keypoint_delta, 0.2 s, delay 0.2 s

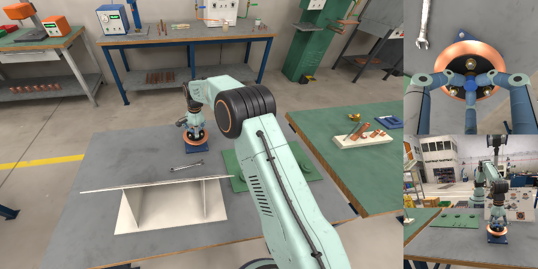R -32 606 581, 0 100 1, -17 -1 99, 19, tips 0 -17 132, 15 8 133, -15 9 132. Base. Camera 1551, 0 73 69, 100 0 0

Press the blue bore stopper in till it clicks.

R500497500501501496499500505t500498500i502501500m498501500 B500500500
